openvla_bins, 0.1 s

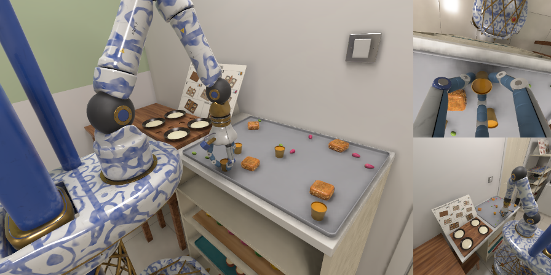R 63 87 754, 12 88 46, -36 -39 85, 28, tips 0 -23 146, 19 11 147, -18 10 146. Base. Camera 460, -11 -88 -46

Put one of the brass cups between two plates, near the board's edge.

128 128 128 128 128 128 23 128 128 128 128 128 128 128 128 128 128 128 128
